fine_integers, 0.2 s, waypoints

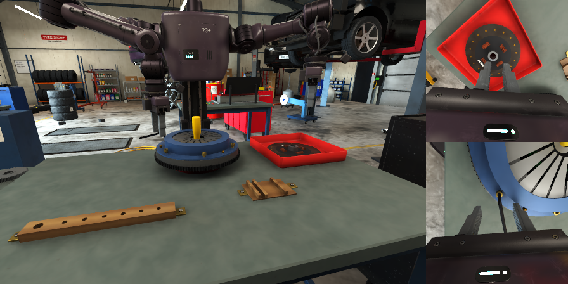R 340 -186 961, -1 -1 -100, 93 38 -1, 55. L 423 347 1047, 0 0 -100, 77 -63 0, 20. Base. Camera 1068 -152 1135, -93 20 -29, 22 98 -1
33982,-18610,96104,-17507,-26061,237,5461,42283,34684,104693,-28387,-13436,-26,2000,0,0,0

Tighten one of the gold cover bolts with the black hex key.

34210,-17986,96030,-17403,-26099,-94,1443,42318,34799,104643,-28407,-13452,0,2000,-11,1,17
